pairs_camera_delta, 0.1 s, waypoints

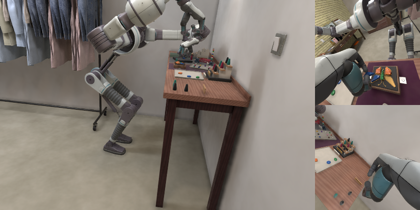R 175 -348 1102, -8 91 40, 97 -2 24, 8, tips 24 37 133, 26 78 135, 9 54 92. L 207 -366 1688, -16 91 38, 86 -6 51, 2, tips 24 -42 133, 27 -74 135, 9 -55 80. Camera 1270, 9 -92 -39

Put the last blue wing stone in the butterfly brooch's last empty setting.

R: position x=+0 y=+0 z=+0 grip=+1 thumb thumb_x=+0 thumb_y=-1 thumb_z=+1 index index_x=+0 index_y=+0 index_z=+1 middle middle_x=+0 middle_y=+0 middle_z=+0 | L: position x=-7 y=-4 z=+37 rotation rx=-1.5 ry=+27.0 rz=+11.9 grip=-2 thumb thumb_x=+1 thumb_y=-4 thumb_z=-2 index index_x=+1 index_y=+4 index_z=-2 middle middle_x=+0 middle_y=+0 middle_z=+1
